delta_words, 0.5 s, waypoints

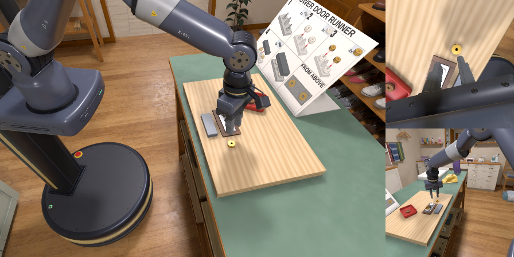R 127 474 409, 9 99 -9, -63 -1 -77, 31. Base. Camera 567, 1 77 64, 100 -2 0

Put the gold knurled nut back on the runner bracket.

R left 1 down 15 near 24 tipaway 5 ccw 3 tipleft 6 B500500500
